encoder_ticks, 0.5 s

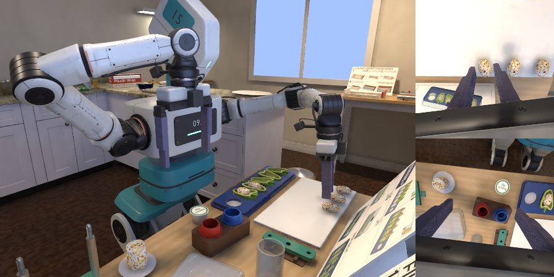R joints 152 48 -110 113 -43 100 -118, 310 -208 231, 0 0 -100, 0 100 0, 128. L joints 106 27 -96 80 -81 91 -115, 544 140 72, 9 2 -100, -21 98 0, 36. Torso joints 206. Base. Camera 777 -646 466, -64 71 -29, 74 67 -1
3772,2597,795,3338,1556,3191,708,128,3250,2354,959,2963,1121,3087,738,36,206,0,0,2048

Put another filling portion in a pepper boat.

3772,2597,795,3338,1556,3191,708,128,3241,2348,954,2946,1101,3071,732,36,206,0,0,2048
